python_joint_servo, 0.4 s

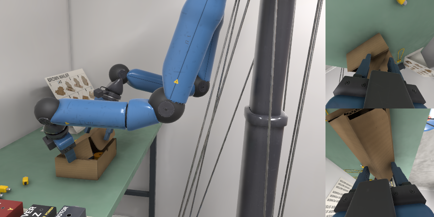R joints -30 0 105 9 -82 122, 445 38 133, 27 34 -90, -96 8 -26, 64. L joints 6 10 82 38 -89 45, 518 127 92, 11 -60 -79, 76 -46 46, 50. Torso joints 824. Base. Camera 73 984 478, 14 -96 -24, -99 -15 3
right.servo_j([-0.526, 0.006, 1.834, 0.163, -1.424, 2.137])
right.gripper.move(0.064)
left.servo_j([0.113, 0.172, 1.425, 0.659, -1.548, 0.792])
left.gripper.move(0.050)
torso.move(0.824)
base.move(0.000, 0.000, 0.000)

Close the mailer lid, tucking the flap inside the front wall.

right.servo_j([-0.520, 0.017, 1.765, 0.153, -1.345, 2.124])
left.servo_j([0.110, 0.167, 1.417, 0.653, -1.534, 0.779])
left.gripper.move(0.052)
